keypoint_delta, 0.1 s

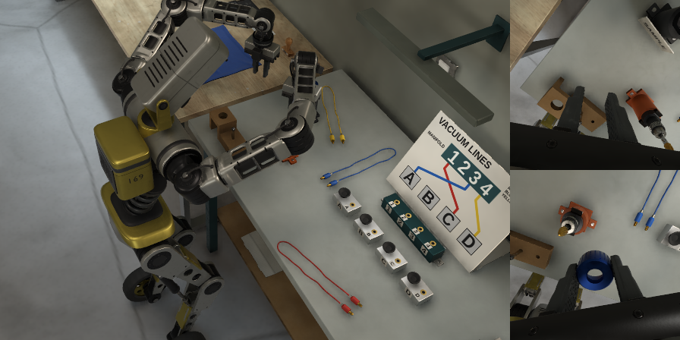R 195 1285 1369, 0 100 0, 91 0 -42, 40. L 76 1303 1597, 0 100 0, 86 0 -50, 28. Base. Camera 1530, 3 75 66, 100 -4 0

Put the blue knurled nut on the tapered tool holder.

R487510539507500493492500508 L500500500 B500500500
